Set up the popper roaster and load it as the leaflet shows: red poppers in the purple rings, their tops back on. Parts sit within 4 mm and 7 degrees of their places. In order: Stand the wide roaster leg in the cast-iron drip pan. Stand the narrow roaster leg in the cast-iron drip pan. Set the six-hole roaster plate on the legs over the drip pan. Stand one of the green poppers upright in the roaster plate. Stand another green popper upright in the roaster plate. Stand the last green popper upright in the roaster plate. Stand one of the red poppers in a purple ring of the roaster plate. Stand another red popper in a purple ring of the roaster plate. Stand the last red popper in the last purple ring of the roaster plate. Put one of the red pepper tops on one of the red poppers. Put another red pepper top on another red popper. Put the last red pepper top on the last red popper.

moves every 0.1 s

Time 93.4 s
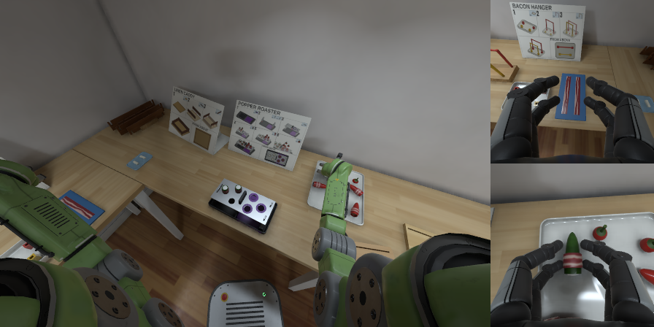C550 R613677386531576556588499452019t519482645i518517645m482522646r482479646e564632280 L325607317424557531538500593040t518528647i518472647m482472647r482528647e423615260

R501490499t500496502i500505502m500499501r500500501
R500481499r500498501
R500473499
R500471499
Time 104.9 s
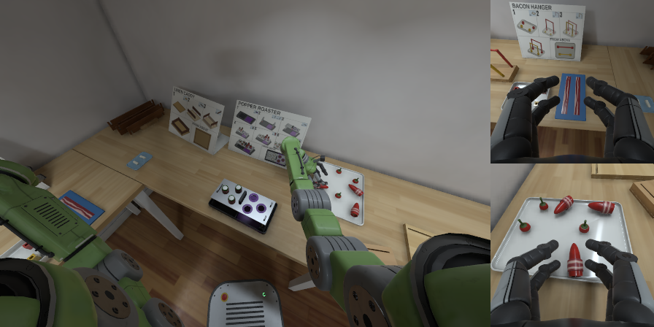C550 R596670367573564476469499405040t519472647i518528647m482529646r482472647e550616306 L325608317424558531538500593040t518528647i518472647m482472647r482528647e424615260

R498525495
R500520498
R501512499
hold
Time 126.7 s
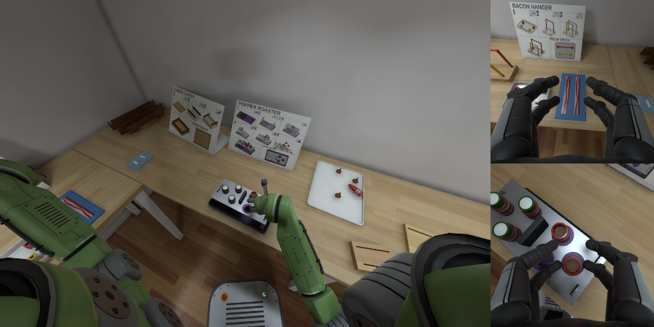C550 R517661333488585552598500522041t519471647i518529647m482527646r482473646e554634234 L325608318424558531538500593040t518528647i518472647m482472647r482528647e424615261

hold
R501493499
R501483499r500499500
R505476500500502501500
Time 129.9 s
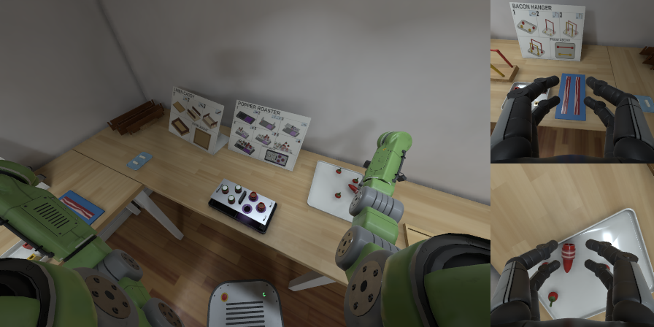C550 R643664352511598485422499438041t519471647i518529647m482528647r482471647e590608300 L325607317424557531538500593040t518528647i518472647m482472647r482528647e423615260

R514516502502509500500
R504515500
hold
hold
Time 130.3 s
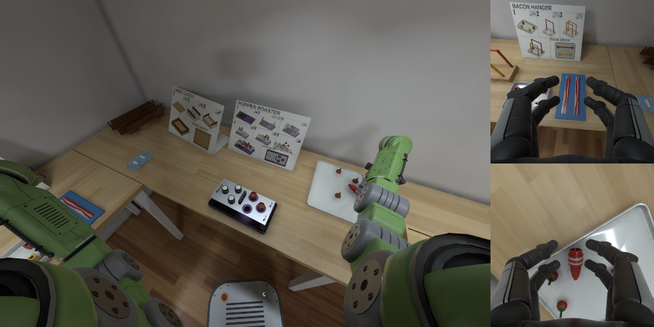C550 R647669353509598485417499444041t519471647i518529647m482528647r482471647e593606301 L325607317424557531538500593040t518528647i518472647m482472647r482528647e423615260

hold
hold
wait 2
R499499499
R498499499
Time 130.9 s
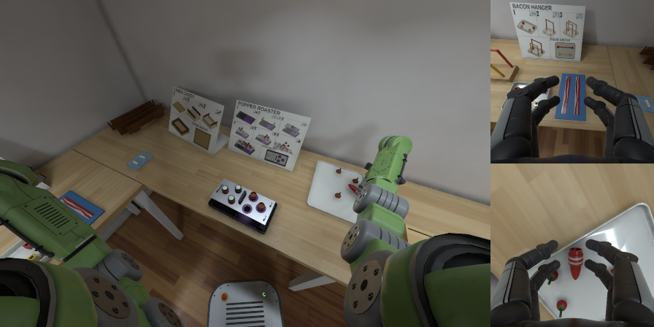C550 R647669353509599486417500444041t519471647i518529647m482528647r482471647e593607301 L325607317424557531538500593040t518528647i518472647m482472647r482528647e423615260

hold
hold
hold
R498509497500501500500
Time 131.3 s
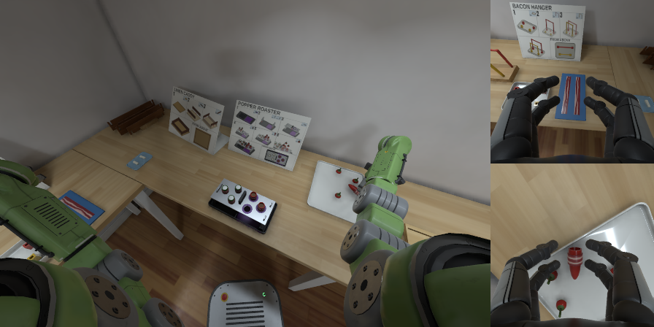C550 R646669353509599486417500444041t519471647i518529647m482528647r482471647e593607301 L325607317424557531538500593040t518528647i518472647m482472647r482528647e423615260

R496519496500502500500
R495524496500502500500
R497519498
R499512499
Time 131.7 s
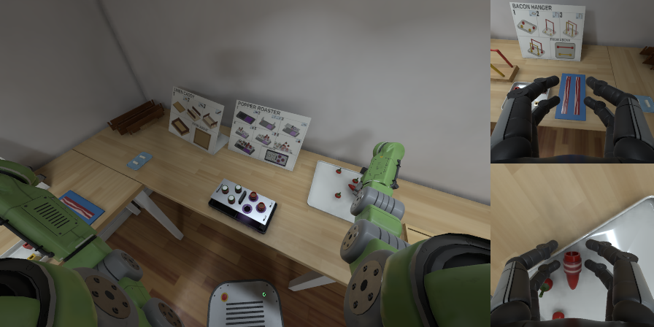C550 R645677352509598485416499446041t519471647i518529647m482528647r482471647e592610301 L325607317424557531538500593040t518528647i518472647m482472647r482528647e423615260

hold
hold
hold
hold
Rt500503500i500497500m500497500r500503500
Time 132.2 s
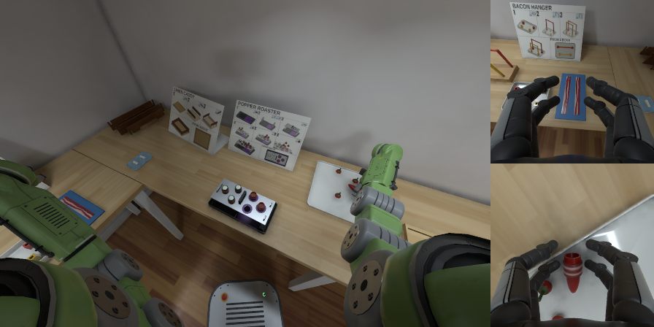C550 R645679352509599485416500446041t519471647i518529647m482528647r482471647e592610301 L325607317424557531538500593040t518528647i518472647m482472647r482528647e423615260

Rt500505500i500495500m500495500r500505500
Rt500505500i500495500m500495500r500505500
Rt500501500i500499500m500499500r500501500
Rt500509497i500487496m500487496r500513496
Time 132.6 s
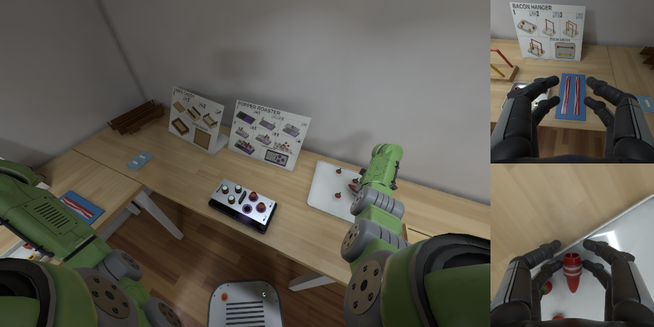C550 R645679352509599485416500446032t519476647i518524647m482524647r482476647e592610301 L325607317424557531538500593040t518528647i518472647m482472647r482528647e423615260

Rt500519493i500474489m500473489r500527489
Rt500524490i500466484m500465483r500535483
Rt500493503i500510504m500501501r500500501
R499497499
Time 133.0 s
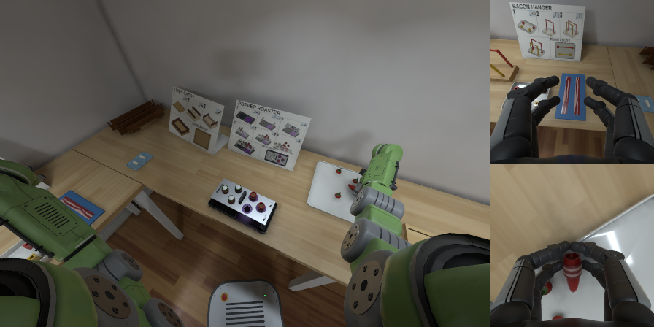C550 R645679352509599485416500446007t519486644i518509642m482522646r482478646e592610301 L325607317424557531538500593040t518528647i518472647m482472647r482528647e423615260

R499490499r500499501
R499481498
R500474498r500501500
R500470498
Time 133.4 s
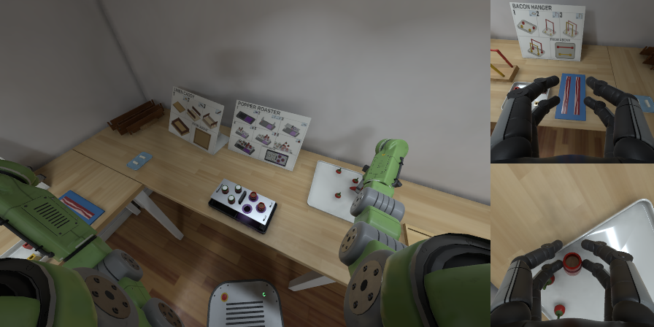C550 R645671352509599486416500446027t519479646i518522646m482523647r482477647e592609300 L325607317424557531538500593040t518528647i518472647m482472647r482528647e423615260

R499470499m500498500r500502500
R499471499
R499476499
R500481499r500503499
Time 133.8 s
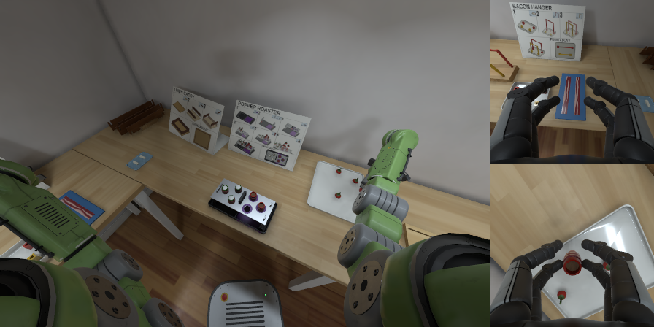C550 R645661352509599486416500446027t519479646i518522646m482523647r482477647e592606300 L325607317424557531538500593040t518528647i518472647m482472647r482528647e423615260

R500489499m500497499
hold
Rr500503499
Rm500497499
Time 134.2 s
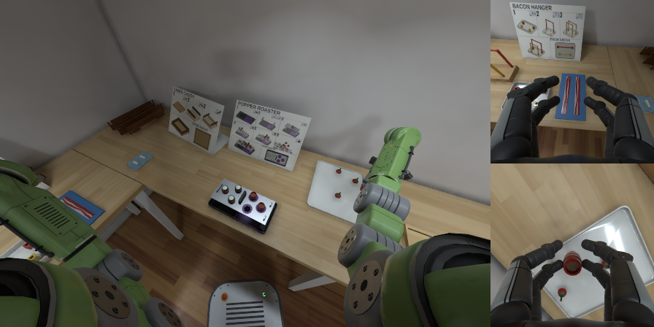C550 R645659352509599485416500446027t519479646i518522646m482523647r482477647e592605301 L325607317424557531538500593040t518528647i518472647m482472647r482528647e423615260

R498498499
R491490500500494499500m500496499
R483481501500488499500r500504499
R472471502499480498500
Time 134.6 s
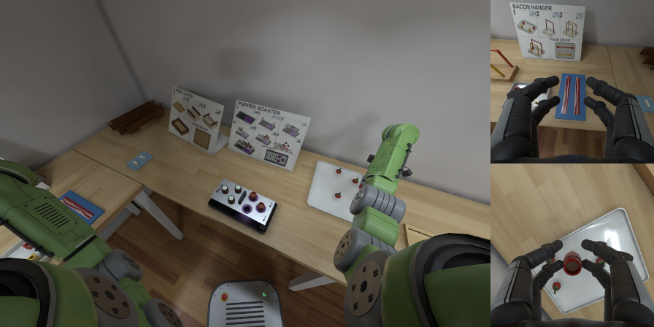C550 R641654353512598487423501437027t519479646i518522646m482523647r482477647e589605300 L325607317424557531538500593040t518528647i518472647m482472647r482528647e423615260

R464465504498474498500
R459463504497471497500
R458466503497470497500
R458471502498470497500m500496498
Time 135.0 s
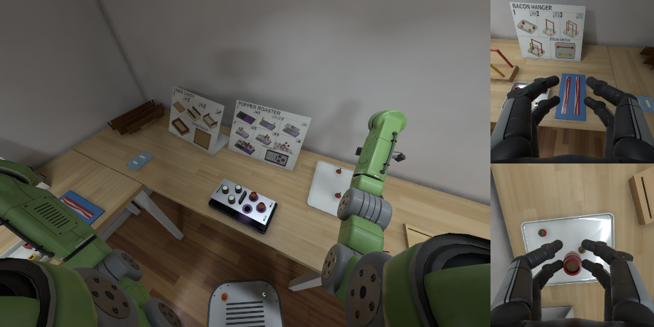C550 R625640355522597491454502411027t519479646i518522646m482523647r482477647e578604297 L325607317424557531538500593040t518528647i518472647m482472647r482528647e424615260

R458475501498469498500m500495498
R458481500498469498500r500505498
R458486499498470498500
R457491498499470497500
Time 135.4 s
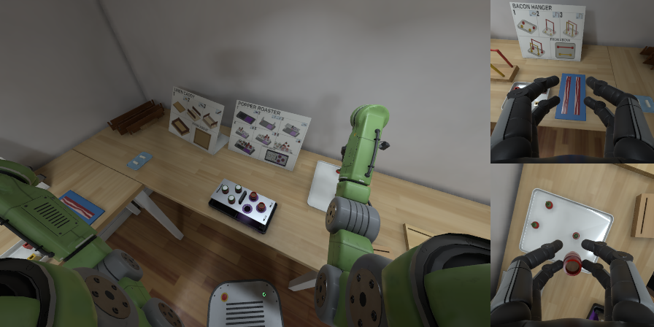C550 R608633356528596500496502400027t519479646i518522646m482522646r482478646e567603290 L325607317424557531538500593040t518528647i518472647m482472647r482528647e423615260

R457494497500469497500
R457497496500469497500m500495499r500505499
R457499494500470497500
R456501493500470498500e482514477 Le500499501
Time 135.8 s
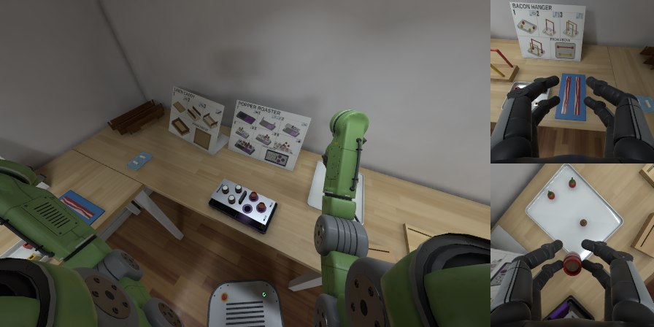C550 R592631355530595512533502406027t519479646i518522646m482522646r482478646e558607280 L325607317424557531538500593040t518528647i518472647m482472647r482528647e424615260

R456501492501470498500
R456501492501470498500
R456500491501469498500r500506499
R455501489501469499500
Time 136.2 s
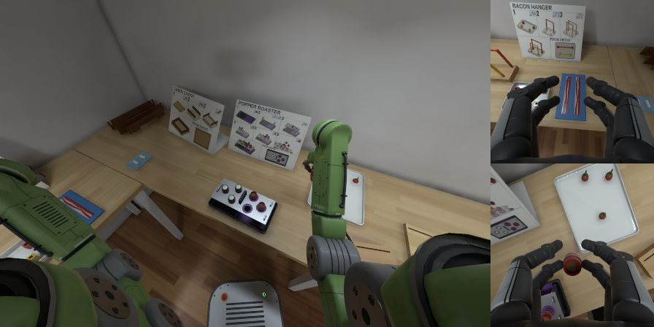C550 R572631352524593527574501433027t519479646i518522646m482522646r482478647e552612270 L325607317424558531538500593040t518528647i518472647m482472647r482528647e424615260

R455500488502470499500
R455500487503470499500m500494499
R455501486503470499500
R454502485502469500500
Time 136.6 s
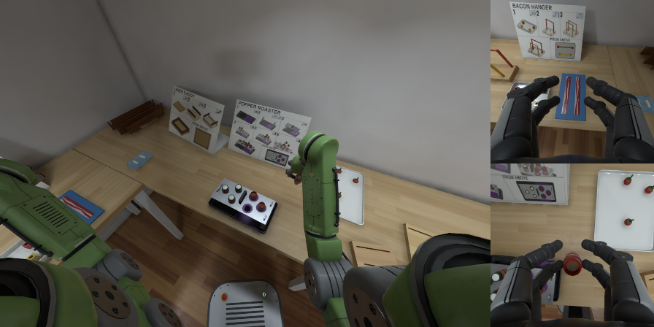C550 R552631347512591539595500469027t519479646i518522646m482522647r482478647e549615259 L325607318424558531538500593040t518528647i518472647m482472647r482528647e424615260

R454502485502469500500
R454505484503470500500
R454508483503470500500
R453511481502469501500r500506498
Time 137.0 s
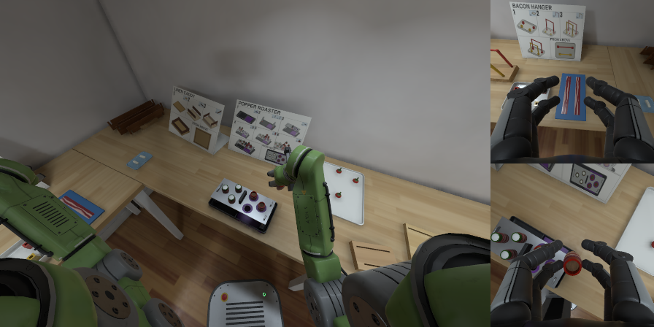C550 R533633341495590544599499512027t519479646i518522646m482522647r482478647e548619251 L325607318424558531538500593040t518528647i518472647m482472647r482528647e424615260

R453514480502469502500
R452517479503469502500
R452519479503470502500m500493498
R456520480502473502500
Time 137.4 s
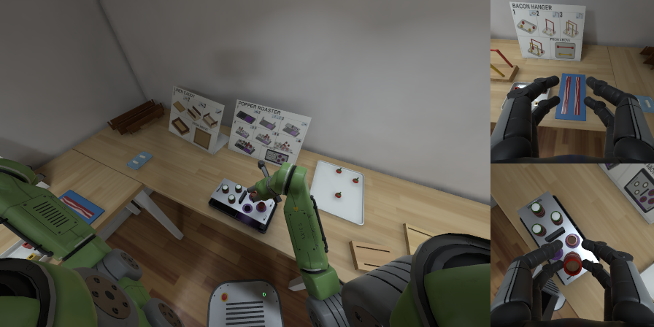C550 R512640333476588541585499552027t519479646i518522646m482522647r482478647e550623244 L325607318424558531538500593040t518528647i518472647m482472647r482528647e424615260

R464521483502477502500
R477521489501485502500
R489519494500492502500
R497512498
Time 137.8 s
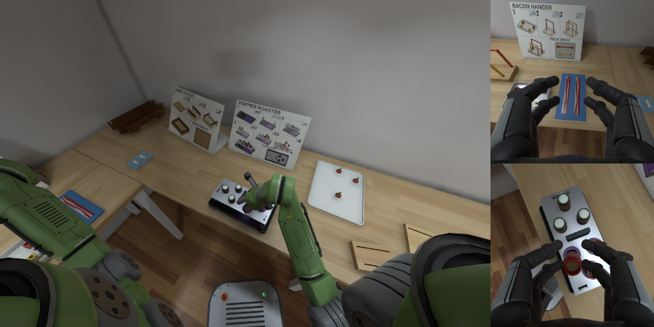C550 R503648329467587537574500567027t519479646i518522646m482522647r482478647e551626242 L325607318424558531538500593040t518528647i518472647m482472647r482528647e424615260

hold
Re498517506
hold
R501499499m500493498
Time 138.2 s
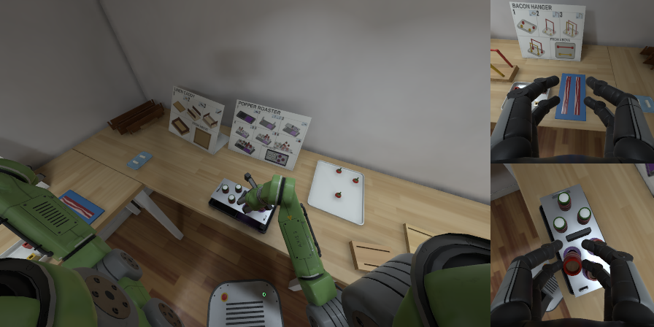C550 R503649329466587537574500567027t519479646i518522646m482522647r482478647e551628242 L325607318424558531538500593040t518528647i518472647m482472647r482528647e424615260

Re499512504
R501500499
R501505499r500507498
R501512499
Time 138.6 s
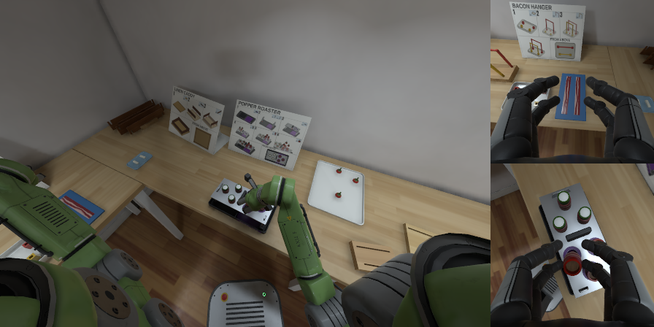C550 R503650329467587536574500567027t519479646i518522646m482522647r482478647e551629242 L325607318424558531538500593040t518528647i518472647m482472647r482528647e424615260

R499516500501500500500
R498517502
R498516503
R498514502
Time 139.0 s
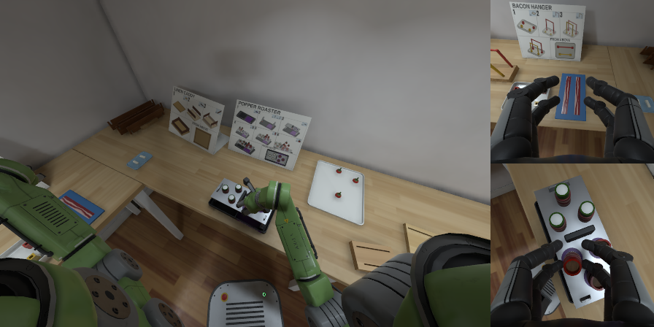C550 R502657330467587537574500567027t519479646i518522646m482522647r482478647e551632241 L325607318424558531538500593040t518528647i518472647m482472647r482528647e424615260

R498512502500500500500m500492498
R499510502
R500507501
hold
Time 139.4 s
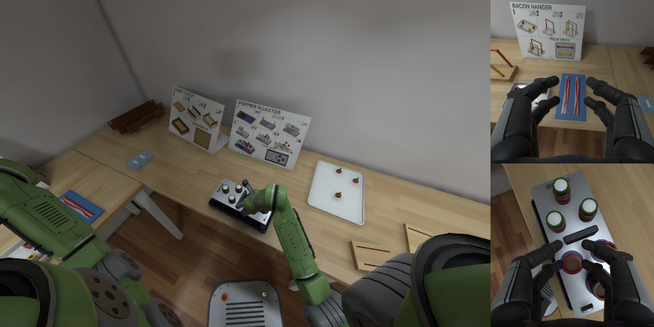C550 R501661331467587537574500567027t519479646i518522646m482522647r482478647e551633241 L325607318424558531538500593040t518528647i518472647m482472647r482528647e424615260

hold
Rt500498500i500502500m500494498r500505498
Rt500493500i500506500m500500498r500499498
Ri500506500m500501498r500498499
Rm500502499r500498499
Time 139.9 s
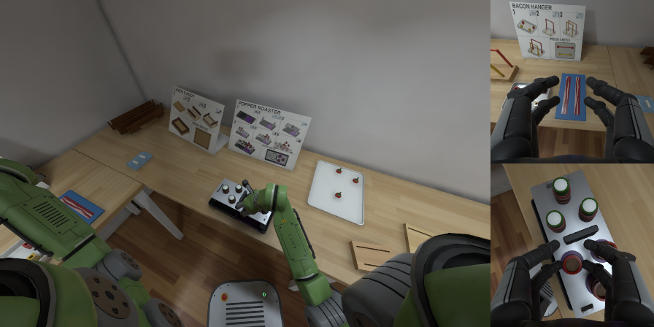C550 R501661331467587537574500567037t519473647i518527646m482523645r482476645e551633241 L325607318424558531538500593040t518528647i518472647m482472647r482528647e424615260

Rm500503500r500498500
Rm500504501r500497501
Rm500504501r500497501
Rm500503501r500497501
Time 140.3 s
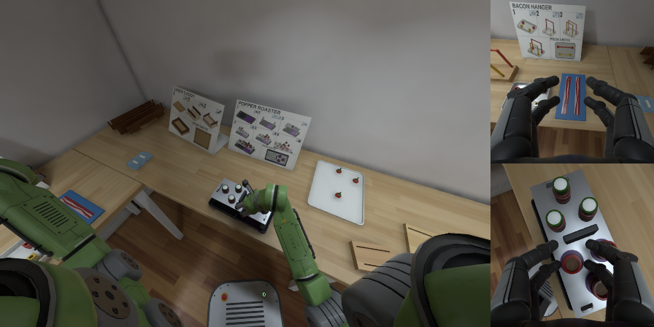C550 R501661331467587537574500567040t519472647i518528646m482527646r482473646e551633241 L325607318424558531538500593040t518528647i518472647m482472647r482528647e424615260

R501499499
R501491499
R501480499
R505474501500501500500
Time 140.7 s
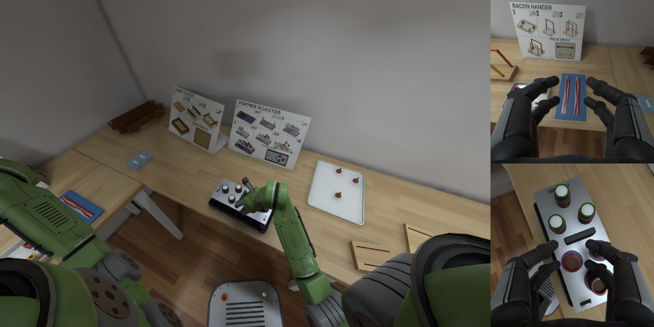C550 R501656331467587537574500567040t519472647i518528646m482528646r482472646e551632242 L325607318424558531538500593040t518528647i518472647m482472647r482528647e424615260

R512474504499504499500
R525483510497509498500
R539494517496513497500
R549502522495516497500
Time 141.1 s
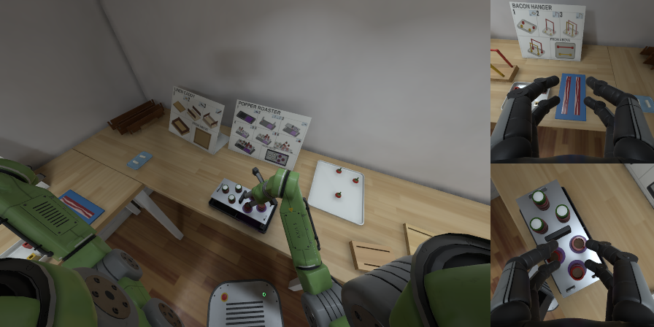C550 R513651337474589538582500557040t519472647i518528646m482528646r482472646e549629246 L325607318424558531538500593040t518528647i518472647m482472647r482528647e424615260

R553504523495518497500
R555504524496519498500
R555504524497519498500
R555504524498519498500
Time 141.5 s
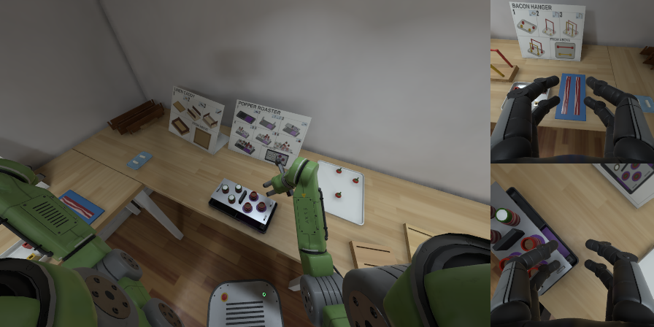C550 R535653347486592537594501533040t519472647i518528646m482528646r482472646e549628252 L325607318424558531538500593040t518528647i518472647m482472647r482528647e424615260

R555504524498519498500
R554504524499519499500
R555504524500519499500
R555504525501519499500
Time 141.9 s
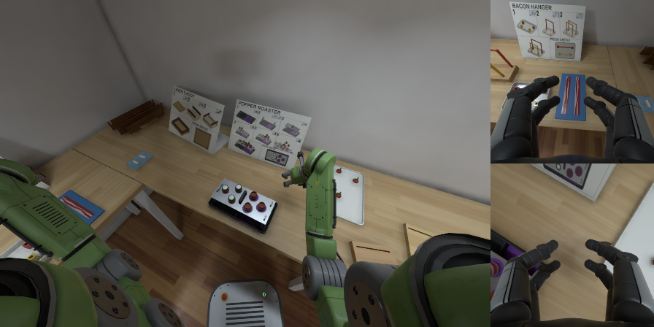C550 R558655357496593538600501508040t519472647i518528646m482528646r482472646e551627262 L325607318424558531538500593040t518528647i518472647m482472647r482528647e424615260

R555504524502518498500
R555504524504518498500
R555504524506519498500
R554504524508519497500
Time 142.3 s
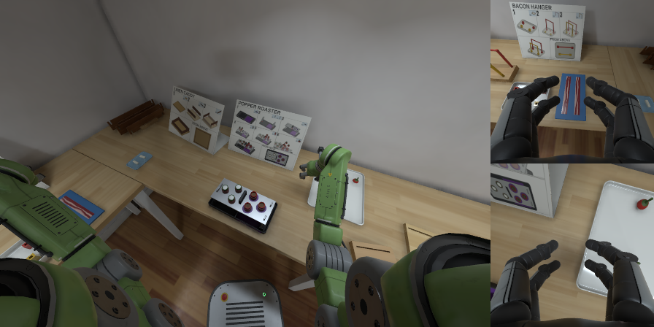C550 R580656367508590542598500482040t519472647i518528646m482528646r482472646e556627270 L325607317424558531538500593040t518528647i518472647m482472647r482528647e424615260

R554504524509519497500
R553505524510519496500
R553505524511519496500
R553505524512518494500
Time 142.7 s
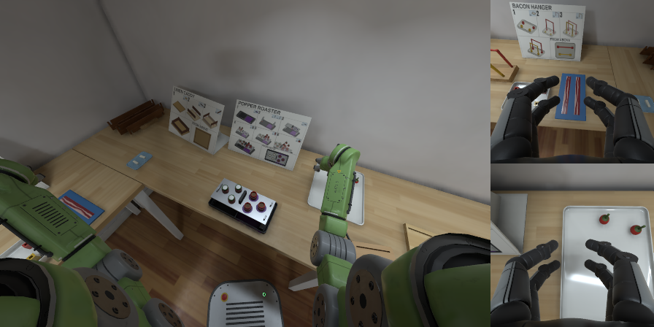C550 R599658376522585548592499460040t519472647i518528646m482528646r482472646e561628277 L325607317424557531538500593040t518528647i518472647m482472647r482528647e424615260

R553504523514518492500
R552505523516518489500
R551505523517518487500
R544509521516516488500
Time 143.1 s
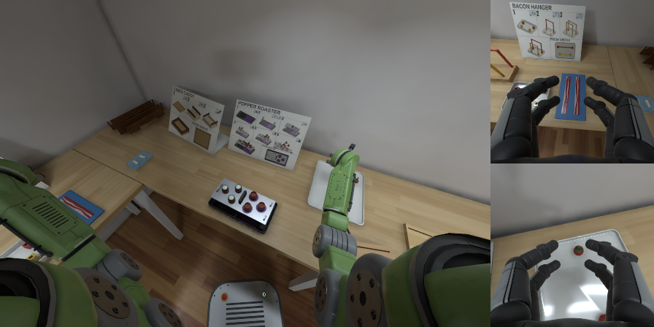C550 R624660387548568555576498435040t519472647i518528646m482528646r482472646e564630282 L325607317424557531538500593040t518528647i518472647m482472647r482528647e424615260

R536512518514513490500
R522516511510508493500
R510516505506504496500
R503512501
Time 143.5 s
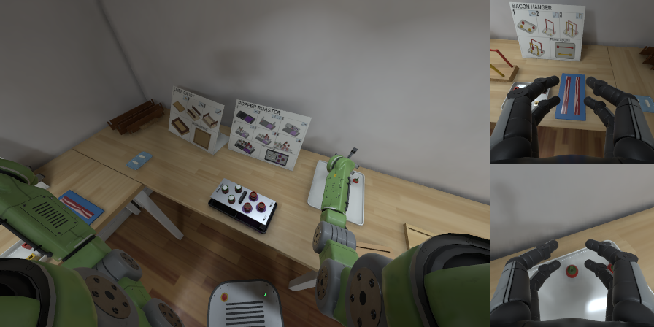C550 R633667391559558556569500428040t519472647i518528646m482528646r482472646e566632284 L325607317424557531538500593040t518528647i518472647m482472647r482528647e423615260

R500504500
hold
hold
R499507499500500499500t500501500i500499500m500499500r500501500
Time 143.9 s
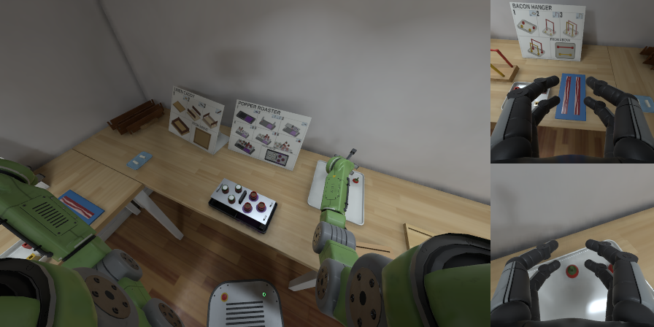C550 R633667391559557557569500428040t519472647i518528646m482528646r482472646e566632285 L325607317424557531538500593040t518528647i518472647m482472647r482528647e424615260

R499515499t500504499i500495499m500495499r500505499
R499520499t500511497i500484496m500484496r500516496
R499518500t500503499i500496499m500496499r500504499
R499517499t500497501i500504501m500504501r500496501
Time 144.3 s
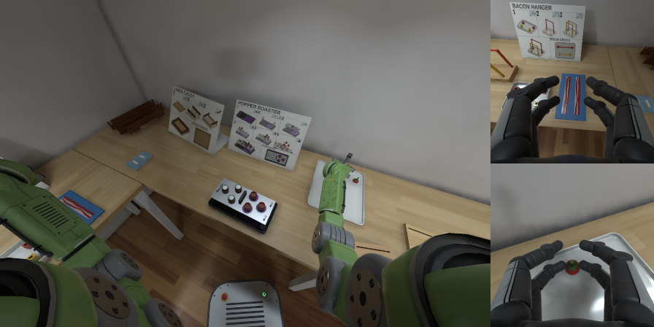C550 R633674391560557556569500428023t519479645i518518644m482518644r482482644e565633285 L325607317424557531538500593040t518528647i518472647m482472647r482528647e423615260

R500512499
R500506498
hold
hold
